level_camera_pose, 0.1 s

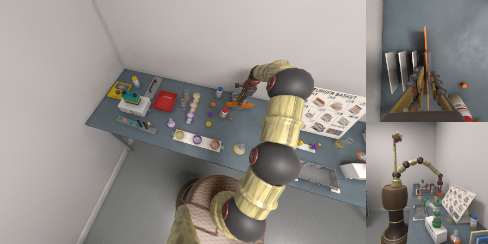R 426 823 604, 0 100 0, -9 0 -100, 14. Base. Camera 895, 0 88 47, 100 0 0
R607706401500600500491500400014 B500500500

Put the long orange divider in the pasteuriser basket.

R606708401500600500491500400000
